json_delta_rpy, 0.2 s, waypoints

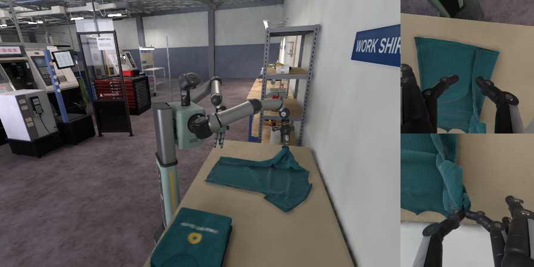R 727 -249 163, 8 -15 -99, 58 81 -7, 0, tips 0 -12 143, 23 78 145, 0 3 141, -23 78 145. L 277 -83 204, 0 0 -100, 63 78 0, 32, tips 0 25 145, 23 -101 131, 0 -24 147, -23 -103 129. Base. Camera -370 -1327 822, 34 87 -36, 93 -38 -3

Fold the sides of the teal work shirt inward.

{"right": {"position": {"x": 13.0, "y": 15.0, "z": 0.2}, "rotation": {"roll": -4.1, "pitch": -1.6, "yaw": 1.1}, "thumb": {"thumb_x": 0.0, "thumb_y": 26.3, "thumb_z": -15.4}, "index": {"index_x": 0.0, "index_y": -0.4, "index_z": 0.2}, "middle": {"middle_x": 0.0, "middle_y": -30.0, "middle_z": -21.3}, "ring": {"ring_x": 0.0, "ring_y": -0.1, "ring_z": 0.1}}, "left": {"position": {"x": 0.3, "y": 0.2, "z": 0.0}, "thumb": {"thumb_x": 0.0, "thumb_y": 0.1, "thumb_z": -0.1}, "index": {"index_x": 0.0, "index_y": -2.2, "index_z": -2.2}, "middle": {"middle_x": 0.0, "middle_y": 0.4, "middle_z": -0.1}, "ring": {"ring_x": 0.0, "ring_y": -0.1, "ring_z": -0.1}}, "base": {"forward": 0.1, "left": -0.1, "turn_left": 0.0}}
